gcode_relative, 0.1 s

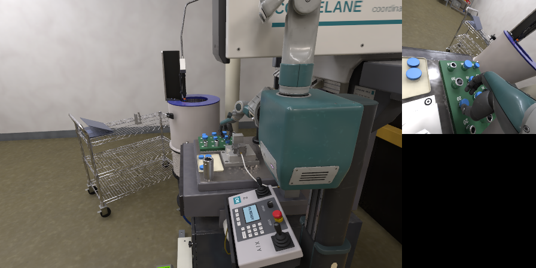R 113 -742 88, 0 0 -100, 72 -69 0, 30, tips 15 25 124, 23 69 125, 7 69 125, -10 39 64, -21 39 59. Base. Camera 293 559 610, -2 -93 -36, -100 3 -3

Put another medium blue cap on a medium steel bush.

G91 G1 X17.0 Y9.2 Z1.4 A0.0 B0.0 C-3.5 S30.0
